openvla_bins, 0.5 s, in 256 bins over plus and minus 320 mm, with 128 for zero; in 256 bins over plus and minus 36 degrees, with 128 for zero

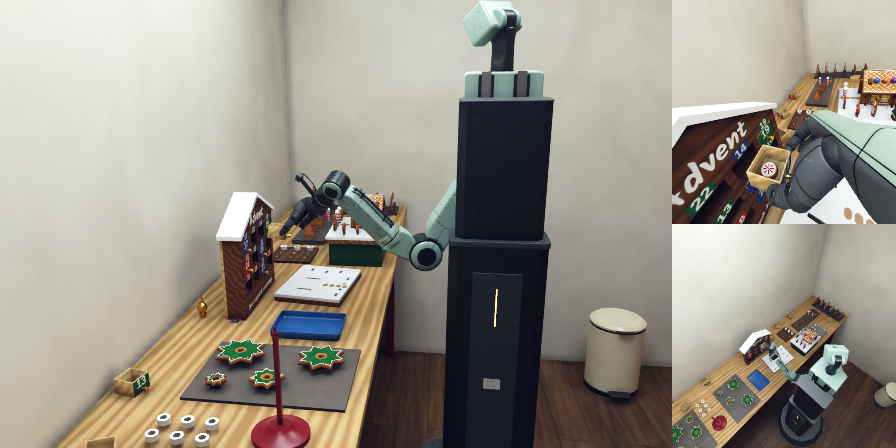R -164 14 1884, -67 72 17, 4 -20 98, 33, tips 19 21 148, 19 92 150, 8 54 76, -13 52 68. Base. Camera 1611, -2 -96 -28

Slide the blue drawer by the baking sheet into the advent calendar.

126 127 127 140 134 107 39 128 128 128 128 128 128 128 128 128 128 128 128 128 128 128
